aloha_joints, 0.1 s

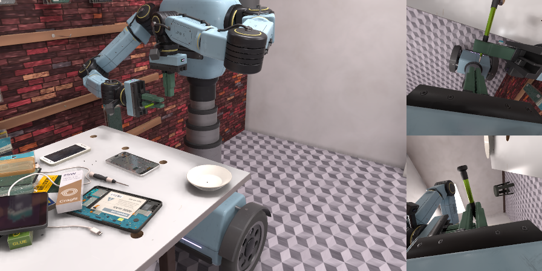R joints 39 36 -70 112 -45 25 5, 325 69 118, -5 100 1, -1 1 -100, 8. L joints 83 27 -80 132 90 -99 -72, 271 65 138, -1 0 -100, 4 -100 0, 2. Torso joints 193. Camera 1041 751 427, -75 -54 -39, -58 81 0
[1.447, 0.464, -1.401, 2.307, 1.571, -1.727, -1.264, 0.02, 0.686, 0.630, -1.223, 1.960, -0.785, 0.438, 0.082, 0.07, 0.193]

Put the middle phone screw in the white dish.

[1.471, 0.551, -1.355, 2.329, 1.630, -1.746, -1.322, 0.04, 0.688, 0.630, -1.225, 1.960, -0.786, 0.437, 0.084, 0.00, 0.193]
